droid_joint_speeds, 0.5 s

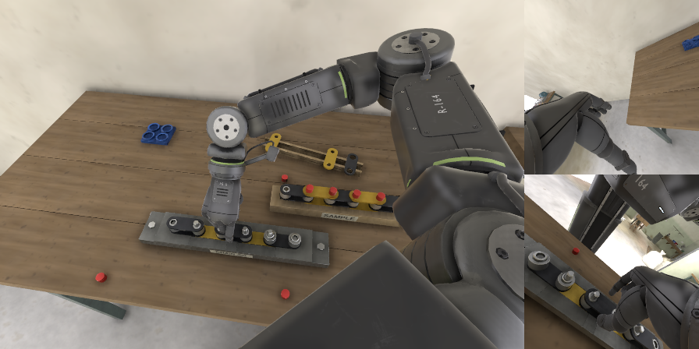R joints 94 49 -110 117 124 -65 -84, 344 -119 63, -1 0 -100, -74 68 1, 23, tips 12 16 104, 13 64 106, 5 38 54, -8 35 47, -18 34 44. L joints 144 81 -119 107 89 -78 26, 476 401 302, 0 0 -100, -100 0 0, 81, tips 13 10 103, 18 -89 104, 3 -90 105, -11 -90 102, -24 -88 86. Torso joints 679. Base. Head -33 51. Camera 117 -40 523, 52 -34 -78, -54 -84 0

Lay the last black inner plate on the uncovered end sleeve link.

[0.16, 0.74, 0.06, 0.17, 0.00, -0.09, 0.26, 0.70, 0.002, 0.000, 0.000, 0.000, 0.000, 0.000, 0.000, -0.001, 0.009, 0.000, -0.002, 0.014, -0.002, 0.002, 0.004, 0.00, 0.00, 0.00, 0.00, 0.00, 0.00, 0.00, 0.00, 0.000, 0.000, 0.000, 0.000, 0.000, 0.000, 0.000, 0.000, 0.000, 0.000, 0.000, 0.000, 0.000, 0.000, 0.000, 0.000, 0.000, 0.000, 0.000, 0.00, 0.00]
